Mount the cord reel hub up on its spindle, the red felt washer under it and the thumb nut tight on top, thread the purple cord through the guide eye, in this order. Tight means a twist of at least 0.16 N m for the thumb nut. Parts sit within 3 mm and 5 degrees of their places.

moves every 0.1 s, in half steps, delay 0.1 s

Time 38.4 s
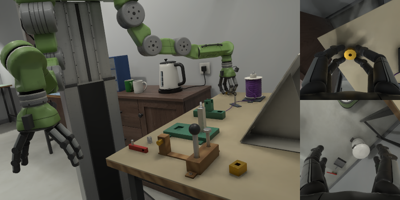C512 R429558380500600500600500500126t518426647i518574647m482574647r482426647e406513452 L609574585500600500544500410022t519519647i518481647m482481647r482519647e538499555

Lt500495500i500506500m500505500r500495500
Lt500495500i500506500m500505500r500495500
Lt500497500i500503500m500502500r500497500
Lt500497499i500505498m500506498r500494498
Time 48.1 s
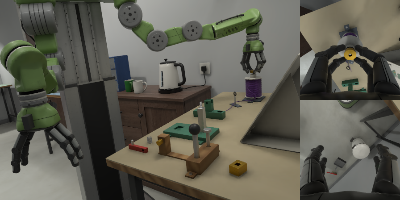C512 R429558380500600500600500500126t518426647i518574647m482574647r482426647e406513452 L628540541500600501556501417022t519519647i518481647m482482646r482519647e551482536

hold
L496498500
hold
Lt500494500i500505500m500504501r500495500
L496496500499500498500
L496496500497502499500t500494500i500505500m500504500r500495500
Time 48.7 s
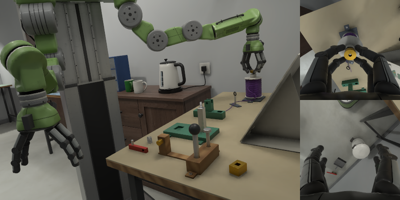C512 R429558380500600500600500500126t518426647i518574647m482574647r482426647e406513452 L628540541499600501556501417020t519518647i518482647m482482646r482518647e551482536

L497496499499506498500t500495500i500505500m500506500r500495500
L497498499500528500500t500498499i500502499m500503499r500498499
L496498500500564500500t500495497i500506497m500507497r500494497
L497498502500590500500t500493496i500511495m500510495r500490495
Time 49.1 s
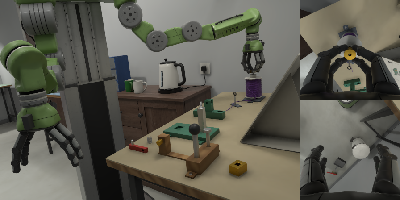C512 R429558380500600500600500500126t518426647i518574647m482574647r482426647e406513452 L627539540500600500548500412009t519512647i518487647m482488647r482512647e550482536

L496498500500602500500m500508496r500490496
L497496499499604498500t499493497i500512495m500507497r500490496
L497496499499604498500t499493497i500513495m500508496r500491496
L496494500500606500500t499492496i500514494m500511495r500489495
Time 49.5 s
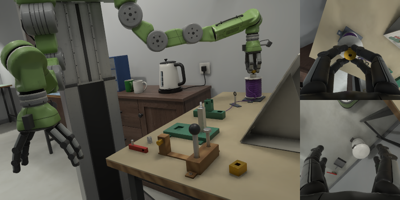C512 R429558380500600500600500500126t518426647i518574647m482574647r482426647e406513452 L627540541500600500477500403005t519509645i518488646m482492644r482509644e551486536

L496494500500606500500t499492497i500514494r500488495
L497494499499606498500m500511495
L496494500499604498500t499492497i500514494
L496494500500604500500m500511495
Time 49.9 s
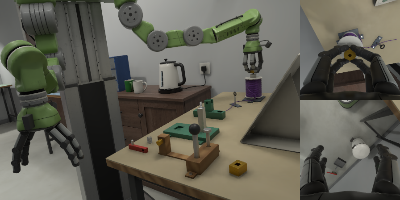C512 R429558380500600500600500500126t518426647i518574647m482574647r482426647e406513452 L628540541500600499414500450001t519508645i518490645m482493644r482507644e551488536

L497496499502606499500
L497496499500606500500
L494494499500606500500
L496496500499604498500
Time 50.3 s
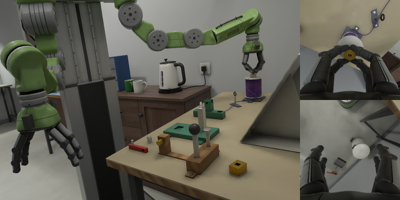C512 R429558380500600500600500500126t518426647i518574647m482574647r482426647e406513452 L628540541500600500404500527001t519507645i518490645m482493644r482507644e552491536

L496496500500604500500
L494494499500606500500
L494496499500606500500
L494496499500604500500
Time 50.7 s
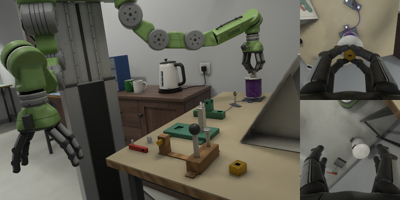C512 R429558380500600500600500500126t518426647i518574647m482574647r482426647e406513452 L628540541500600500453500588000t519507645i518491645m482493644r482507644e552493536

L494494499500606500500
L496496500499606498500
L494496502499604498500
L494494502502604499500
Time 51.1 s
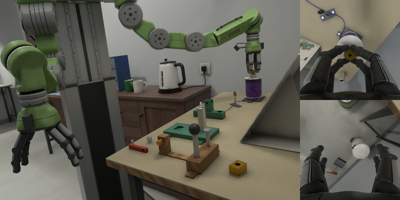C512 R429558380500600500600500500126t518426647i518574647m482574647r482426647e406513452 L628540540500600499531501595000t519507645i518491645m482493644r482507644e552495536

L496496500502606499500
L496496500500606500500
L496494500500606500500
L496496500500604500500
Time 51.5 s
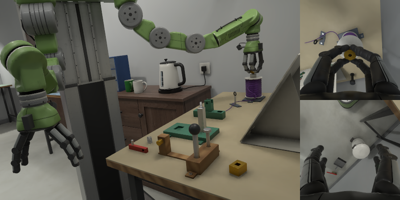C512 R429558380500600500600500500126t518426647i518574647m482574647r482426647e406513452 L628540540500600500590500544000t519507645i518491645m482494644r482508645e553497536

L496496500499604498500
L496496500499606498500
L496494500500606500500
L496494500500582500500
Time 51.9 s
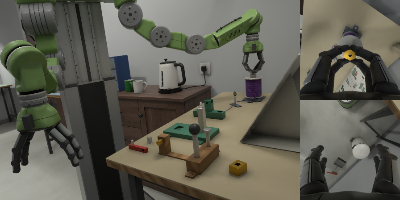C512 R429558380500600500600500500126t518426647i518574647m482574647r482426647e406513452 L628540540500600499594500466000t519507645i518491645m482494644r482508644e553498536

L496496500500538500500
Lt499494498i500511496m500508497r500491497
Lt499495498i500508497m500506498r500493497
hold
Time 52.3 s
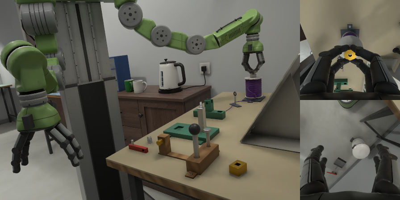C512 R429558380500600500600500500126t518426647i518574647m482574647r482426647e406513452 L627540540500600500575500434001t519507645i518491645m482493644r482508645e553498536

hold
L496496500499496498500t499495498r500493498
L496496500499488498500t499499499i500504498m500502499r500497499
L496496500500452500500t499506500i500497500m500494501r500505501
L496496500501414502500t499510501i500492501m500489502r500510501
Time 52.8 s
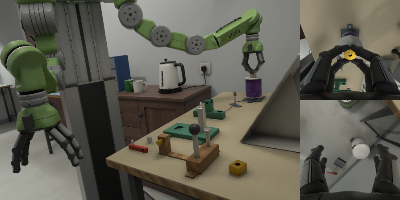C512 R429558380500600500600500500126t518426647i518574647m482574647r482426647e406513452 L627540540500600499578499437001t519508646i518491646m482493645r482508645e553499536

L497496499500396500500t499510501i500490501m500488502r500511501
L497498499500390500500t499508501i500491501m500490501r500510501
L497498502500386500500t500503500m500496500
L497498502500386500500t500499500i500499500r500501500
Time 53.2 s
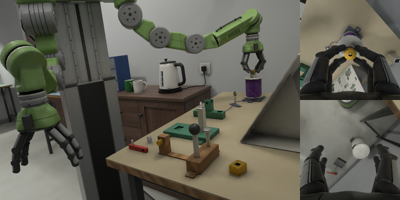C512 R429558380500600500600500500126t518426647i518574647m482574647r482426647e406513452 L627540540500600500600500506021t518519647i518482646m482482647r482518646e553497536

L496498500500388500500t500499500i500501500m500501500r500499500
L497498499500388500500t500499500r500498500
L497498499498388501500e502490499
L497496499498388501500
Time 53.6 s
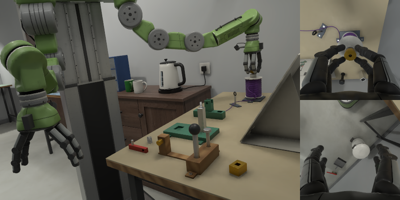C512 R429558380500600500600500500126t518426647i518574647m482574647r482426647e406513452 L627540541500600500560500580022t518519647i518481647m482481647r482519646e552494536

L497498502500388500500
L497498502500388500500
L496496500500388500500
L497496499500388500500e502488499
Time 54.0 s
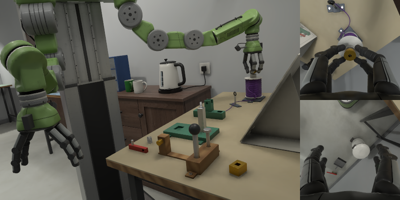C512 R429558380500600500600500500126t518426647i518574647m482574647r482426647e406513452 L627540541500600500479500598021t518519647i518481647m482481647r482519646e551492536

L497498499500388500500
L498498501500388500500
L497498499498388501500
L496496500500388500500
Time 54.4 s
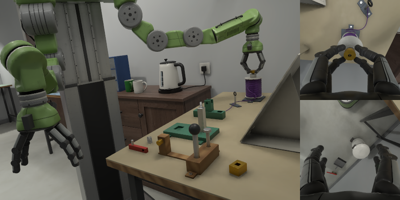C512 R429558380500600500600500500126t518426647i518574647m482574647r482426647e406513452 L627540540500600500412500548021t518519647i518481647m482481647r482519646e551489536

L497496502500388500500e497486499
L497498502500388500500
L498498501500388500500
L497496499500388500500e499488498
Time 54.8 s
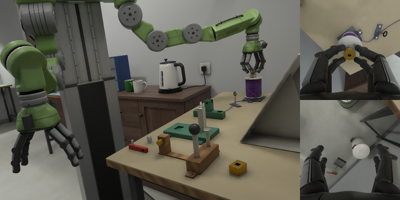C512 R429558380500600500600500500126t518426647i518574647m482574647r482426647e406513452 L627540541500600500406499465021t518519647i518481647m482481647r482519646e551484536

L497496499500388500500e499498498
L496498500500388500500e499504498
L496498500500388500500e499502498
L497498499500388500500e500500500
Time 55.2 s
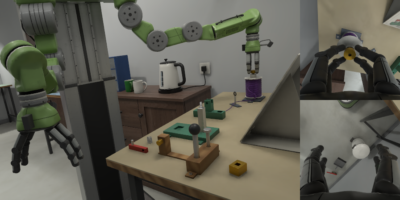C512 R429558380500600500600500500126t518426647i518574647m482574647r482426647e406513452 L627540540500600499466499406021t518519647i518481647m482481647r482519646e551483536

L498496501500388500500
L498498501500396500500e500492500
L497496499502436499500
L496498500500478500500
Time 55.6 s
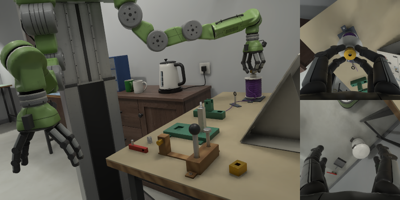C512 R429558380500600500600500500126t518426647i518574647m482574647r482426647e406513452 L628540540500600499546499411021t518519647i518481647m482481647r482519646e550482536

hold
hold
hold
hold
hold
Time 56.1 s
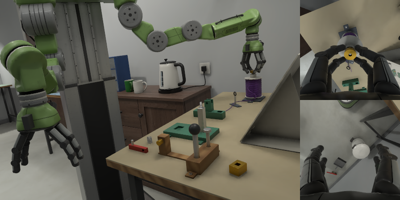C512 R429558380500600500600500500126t518426647i518574647m482574647r482426647e406513452 L627540541500600499555499416021t518519647i518481647m482481647r482519646e550482536

L496496500
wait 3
L498498501502500499500t500495500i500505500m500505500r500495500
L500500500
L499500498503504501500t500495500i500505500m500505500
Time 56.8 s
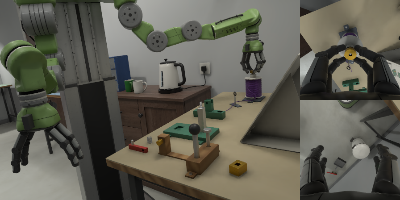C512 R429558380500600500600500500126t518426647i518574647m482574647r482426647e406513452 L627540541500600500555500416017t518516647i518483647m482483647r482517647e550482536

L497496499500512500500t500495500i500505500m500505500r500495500
L497496502500544500500t500496500i500502500m500505500r500495500
L497498502500580500500t500498499i500505498m500504498r500496498
L497498499500598500500t500493497i500511496m500510496r500490496
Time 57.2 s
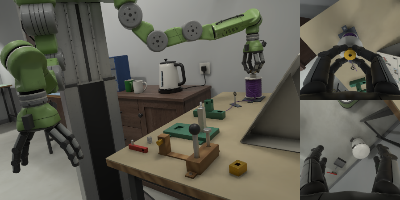C512 R429558380500600500600500500126t518426647i518574647m482574647r482426647e406513452 L628540541500600501533501406008t519511647i518487647m482489647r482512647e550482536

L496498500500598500500t500491496i500513495m500512495r500488495
L497498499500576500500t500491496i500514495m500513495r500487495
L497496499500548500500t499491496i500514494m500513494r500487494
L497496499500536500500t499493497i500511495m500511495r500489495
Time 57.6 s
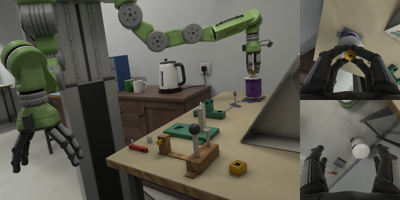C512 R429558380500600500600500500126t518426647i518574647m482574647r482426647e406513452 L628540541500600501471501404001t519508645i518491646m482492645r482508645e551485536

L497496499500534500500t499495498i500509496m500508496r500492497
L496496500500534500500m500508497
L496496500500540500500
L497496499500564500500i500509497m500508497r500492497
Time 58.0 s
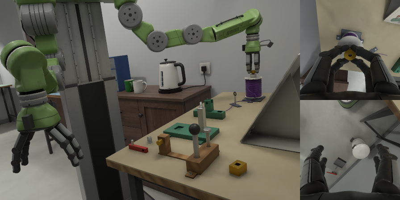C512 R429558380500600500600500500126t518426647i518574647m482574647r482426647e406513452 L628540541500600501446501416001t519508645i518491646m482492645r482509645e551486535

L497496499500590500500i500508497
L496496500500602500500i500509497
L496498500500604500500t499494498i500510496m500509496r500491496
L497498499498604501500m500510496r500490496
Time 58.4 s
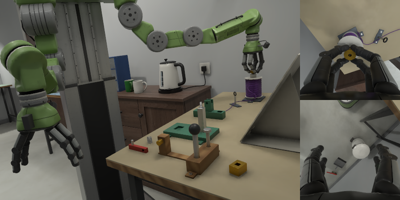C512 R429558380500600500600500500126t518426647i518574647m482574647r482426647e406513452 L628540541500600501405501468001t519508645i518491646m482492646r482508646e551488535

L496498500498600501500i500511496
L496498500500576500500i500510496m500509496r500491496
L496498500500550500500t499495498i500509497m500507497r500493497
L496498500500538500500t499497499i500506498m500505498r500495498
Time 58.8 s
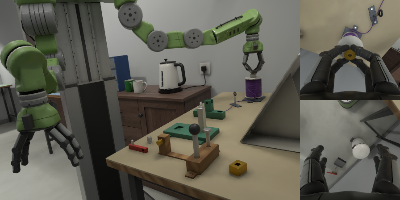C512 R429558380500600500600500500126t518426647i518574647m482574647r482426647e406513452 L628540541500600500405500532001t519508646i518491646m482492646r482508645e551491536

L496498500500534500500t499498499i500504498m500503499r500497499
L497498499501534502500
L497498499501540502500i500505498
L496498500500564500500
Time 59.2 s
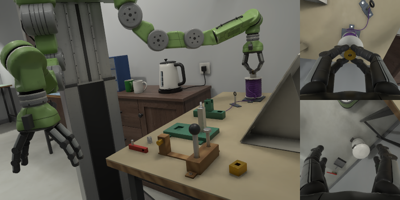C512 R429558380500600500600500500126t518426647i518574647m482574647r482426647e406513452 L628540541500600500418499557002t519509646i518490646m482491646r482509646e552491536

L496498500500590500500
L496498500500602500500
L496498500500600500500
L496498500500574500500t499497499i500506498m500505498r500495498
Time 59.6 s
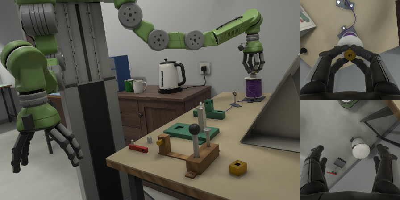C512 R429558380500600500600500500126t518426647i518574647m482574647r482426647e406513452 L628540541500600500471500596002t519509646i518490646m482491646r482509646e552493536

L496498500500548500500
L496498500500536500500
L496498500500534500500
L496498500500534500500
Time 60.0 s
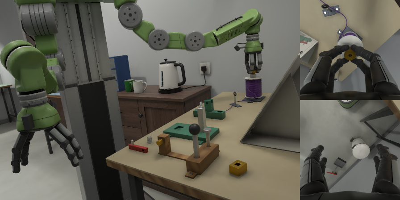C512 R429558380500600500600500500126t518426647i518574647m482574647r482426647e406513452 L628540540500600500509500600002t519509646i518491646m482492646r482509646e552494536

L496498500500534500500
L496498500500534500500i500505499m500504499r500496499
L496498500500534500500
L497498502500534500500i500504499
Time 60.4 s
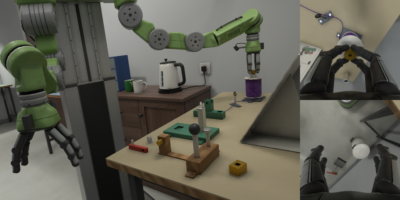C512 R429558380500600500600500500126t518426647i518574647m482574647r482426647e406513452 L628540540500600500535500594002t519509646i518491646m482492646r482509646e552495536

L497498502500534500500t499498499m500503499r500496499
L496498500500534500500i500503498m500502499r500497499
L496498500500540500500t499499500i500502499r500498500
L497498502500564500500m500501499
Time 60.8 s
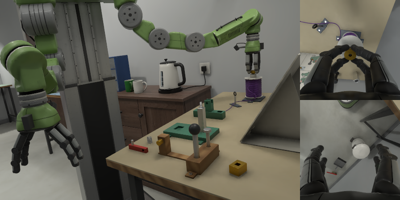C512 R429558380500600500600500500126t518426647i518574647m482574647r482426647e406513452 L628540540500600500559500581003t519509646i518491646m482492646r482509646e553495536

L497498502500590500500r500498499
L496498500500602500500
L496498500500600500500m500501500
L497498502500576500500i500502500r500499500
